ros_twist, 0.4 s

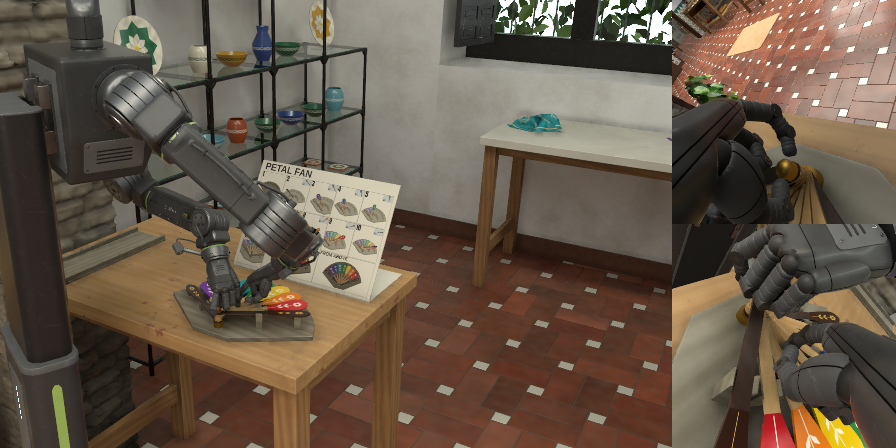R 343 -135 885, -1 1 -100, -56 83 1, 0, tips 27 66 79, 24 92 101, 4 34 54, -8 31 49, -19 32 45. L 249 -110 888, 0 0 -100, 19 98 0, 5, tips 6 -26 90, 24 -50 91, 5 -38 64, -8 -34 58, -18 -33 51. Base. Camera -358 -1390 1639, 55 76 -36, 81 -58 2

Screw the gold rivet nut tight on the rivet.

right_twist: {linear: {x: 0.000, y: 0.000, z: 0.000}, angular: {x: 0.00, y: 0.00, z: 0.00}}
right_gripper: {position: 0.000}
right_thumb: {thumb_x: 0.000, thumb_y: 0.000, thumb_z: 0.000}
right_index: {index_x: 0.000, index_y: 0.000, index_z: 0.000}
right_middle: {middle_x: 0.000, middle_y: 0.000, middle_z: 0.000}
right_ring: {ring_x: 0.000, ring_y: 0.000, ring_z: 0.000}
right_little: {little_x: 0.000, little_y: 0.000, little_z: 0.000}
left_twist: {linear: {x: 0.000, y: 0.000, z: -0.002}, angular: {x: 0.00, y: 0.00, z: 0.00}}
left_gripper: {position: 0.009}
left_thumb: {thumb_x: 0.028, thumb_y: 0.004, thumb_z: 0.000}
left_index: {index_x: -0.025, index_y: -0.010, index_z: 0.000}
left_middle: {middle_x: 0.000, middle_y: 0.000, middle_z: 0.000}
left_ring: {ring_x: 0.000, ring_y: 0.000, ring_z: 0.000}
left_little: {little_x: 0.000, little_y: 0.000, little_z: 0.000}
cmd_vel: {linear: {x: 0.000, y: 0.000}, angular: {z: 0.000}}
